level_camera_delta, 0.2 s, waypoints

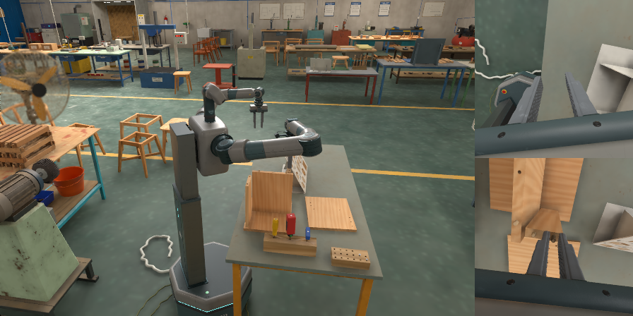R 303 903 1750, 1 100 0, 15 0 99, 16. L 148 874 2348, 0 100 0, 99 0 11, 42. Base. Camera 1220, -1 44 90, 100 1 0

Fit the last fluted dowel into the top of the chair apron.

R501491500 L500500500 B500500500
